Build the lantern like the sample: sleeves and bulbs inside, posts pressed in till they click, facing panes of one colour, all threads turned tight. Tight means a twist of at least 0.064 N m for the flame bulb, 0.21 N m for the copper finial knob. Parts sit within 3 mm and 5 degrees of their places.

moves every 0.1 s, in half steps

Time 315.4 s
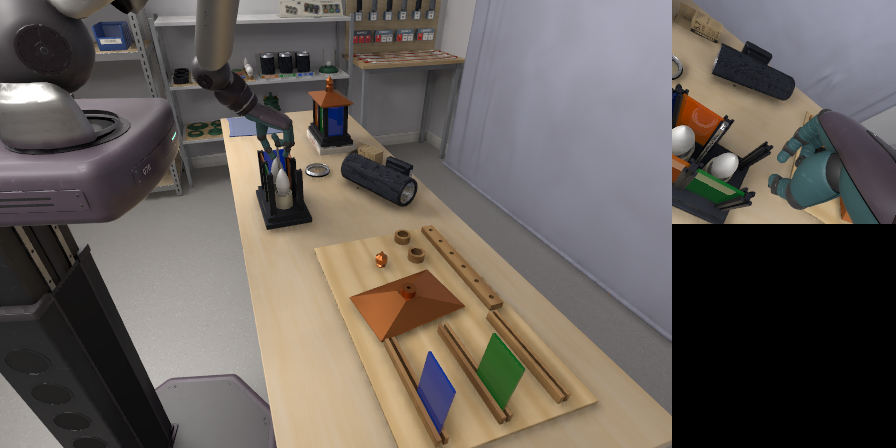C535 R469592455505600501594495533006t515532624i515562626m506543574r491540566l479539559e470466407

R601498406498486501500
R600502404500488500500
R599502402500490500500
R596502399501492502500
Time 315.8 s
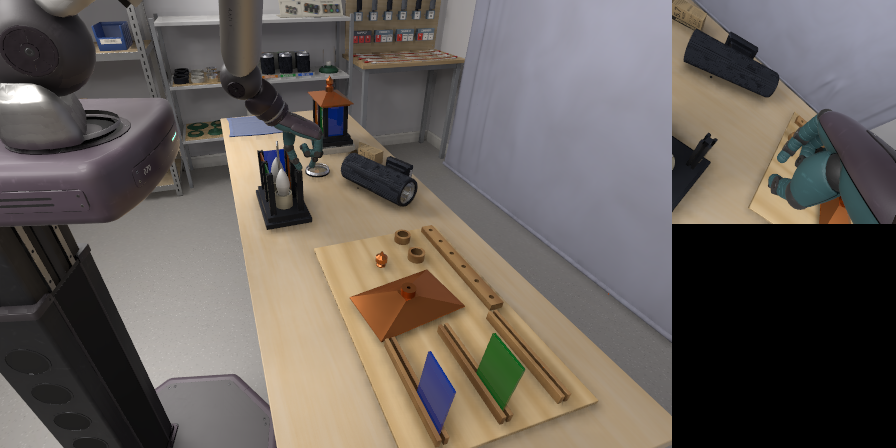C535 R487592440504600501592496540006t515532624i515562626m506543574r491540566l479539559e476462392

R596500399501492502500e532490398
R594502398e529494395
R593502396500496500500e525498396
R591502396500496500500e518500399
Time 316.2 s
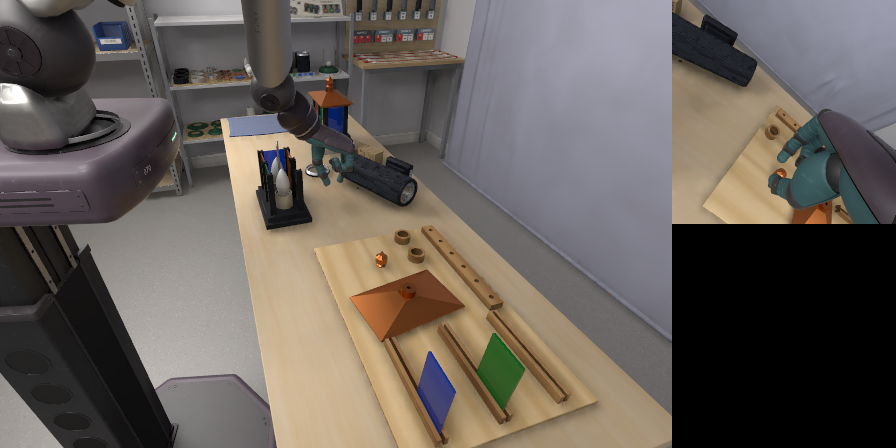C535 R503593423503600501590497543006t515532624i515562626m506543574r491540566l479539559e481461374

R590500395e513500398
R590500393498498501500e510504399
R587502390e505508399
R587502390
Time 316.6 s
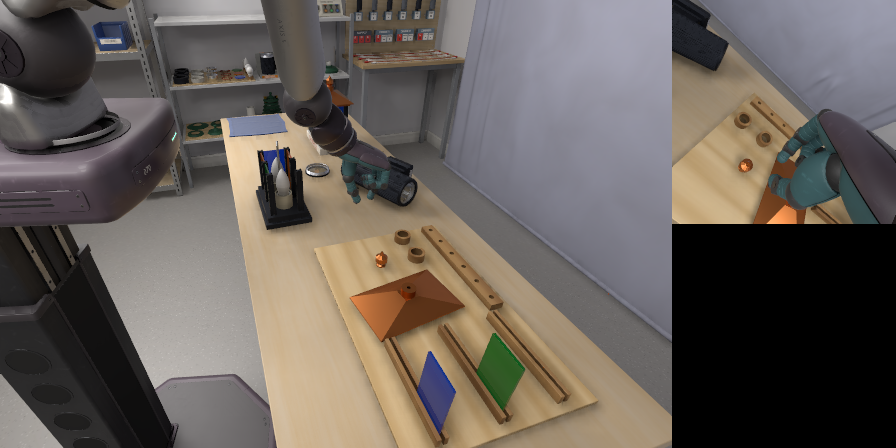C535 R519593405503600501589497545006t515532624i515562626m506543574r491540566l479539559e483461357

R584502388501502502500
R581500387
R579500386501504502500
R579500386500504500500
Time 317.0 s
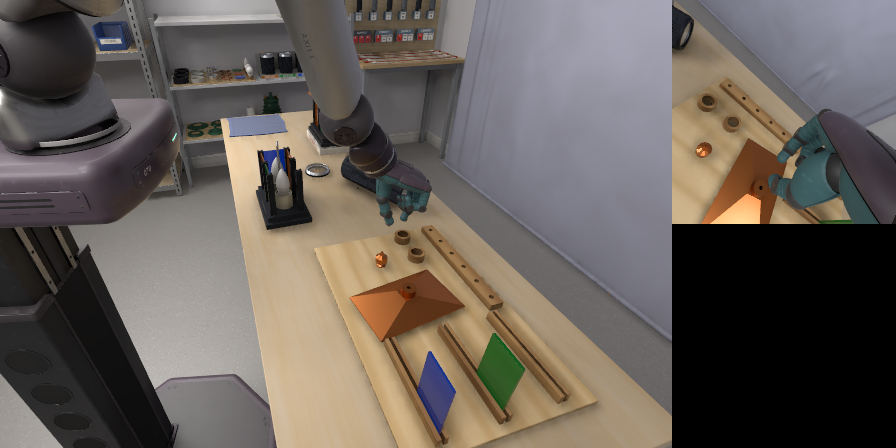C535 R533594387501600501590498544006t515532624i515562626m506543574r491540566l479539559e483464341

R576502385500506500500
R576502383498506501500
R571502382498506501500
R571500382500506500500
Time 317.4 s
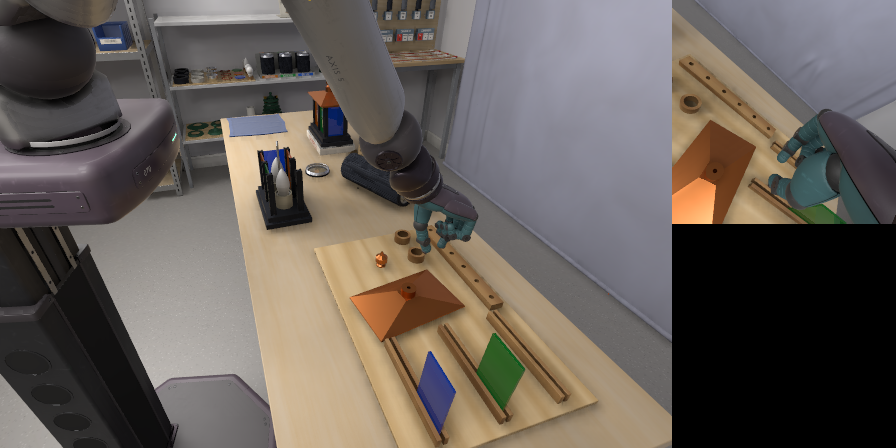C535 R546594367501600500591499541006t515532624i515562626m506543574r491540566l479539559e481469328

R569500381500508500500
R568502379500510500500
R564506378500510500500
R561514382500512500500
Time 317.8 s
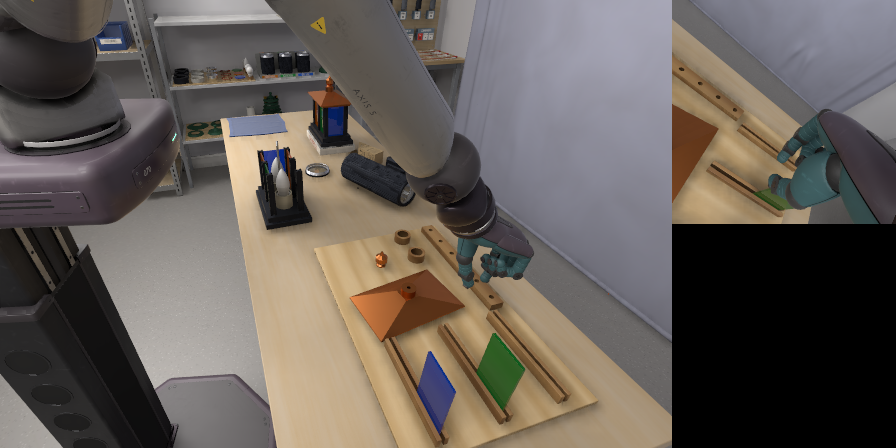C535 R558595347500600500593500536006t515532624i515562626m506543574r491540566l479539559e479476316

R549538398500510500500
R538560421498508501500
R522566452
R510556475
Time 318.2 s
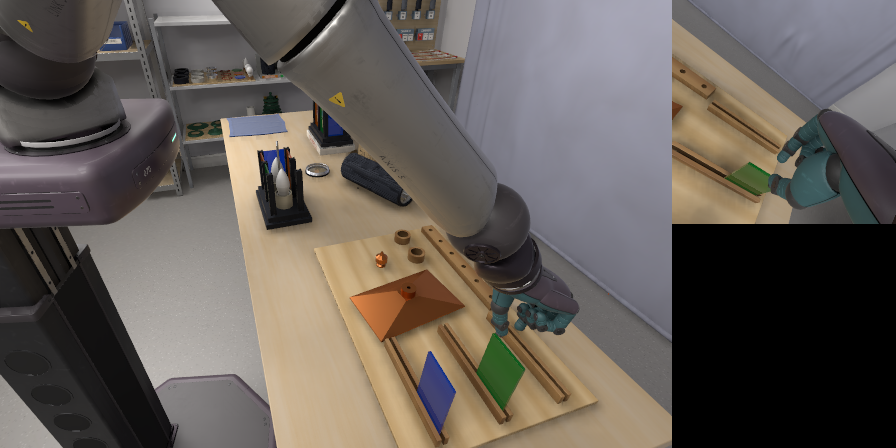C535 R565603332499600500595501532006t515532624i515562626m506543574r491540566l479539559e481487309

R502532493500502500500
R499514498
hold
hold
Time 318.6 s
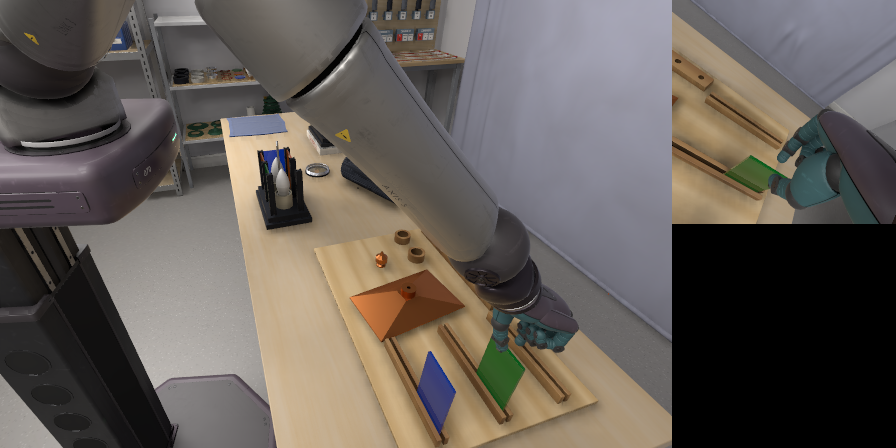C535 R566607331499600500595501531006t515532624i515562626m506543574r491540566l479539559e482491308

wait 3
R497498503
hold
R497498503
hold
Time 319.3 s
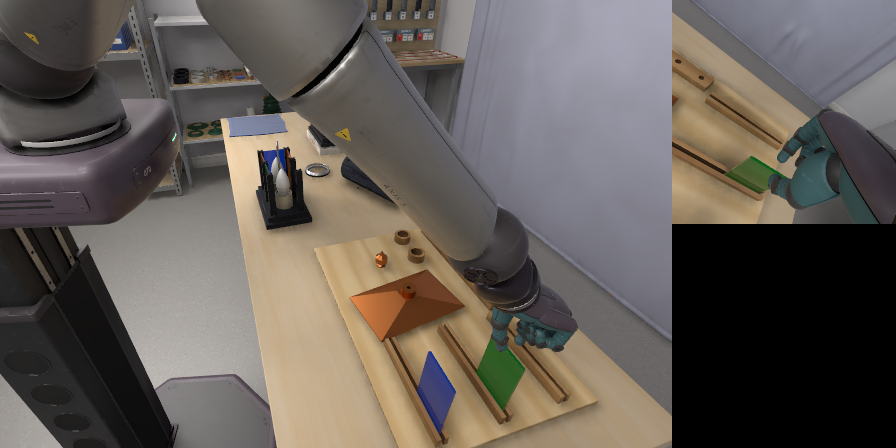C535 R566607331499600500595501531006t515532624i515562626m506543574r491540566l479539559e482491309

hold
R499514503
R499528503499500498500
R499538503
R499536503
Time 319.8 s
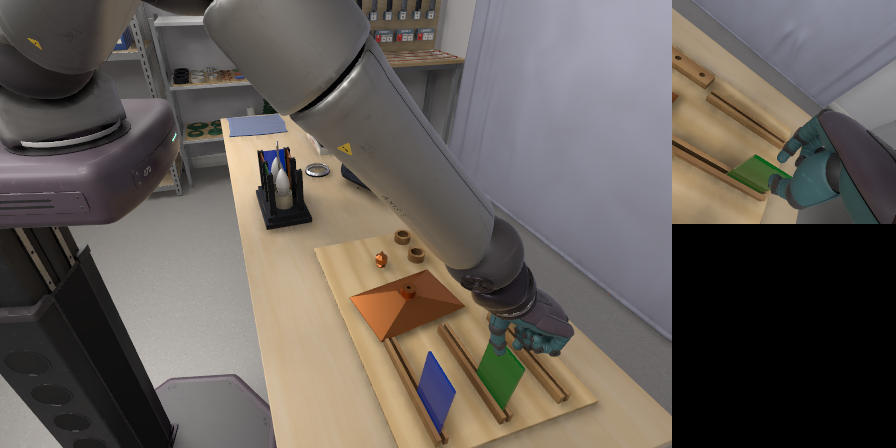C535 R566611332500600500595500531006t515532624i515562626m506543574r491540566l479539559e483494308

R498524501
hold
R498502501
Rt500505500i501495500
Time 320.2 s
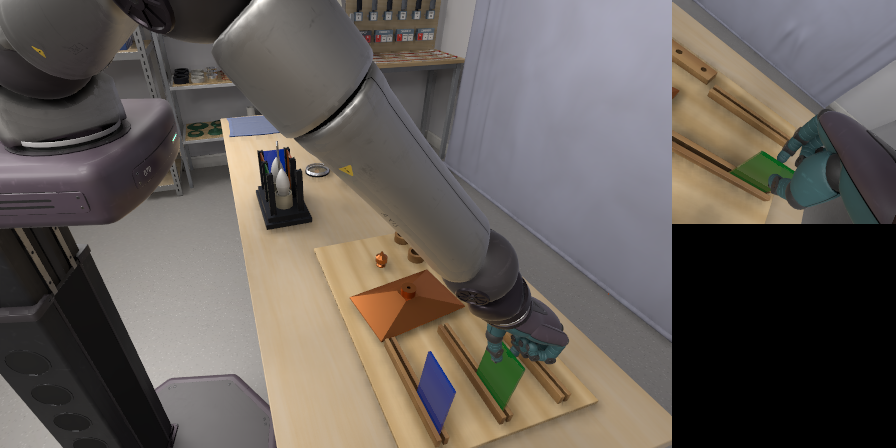C535 R566614332500600500595500531006t515532624i515562626m506543574r491540566l479539559e483497308

hold
Rt500505500i501494500
Rt500504500i500494500
Rt500504500i500495500
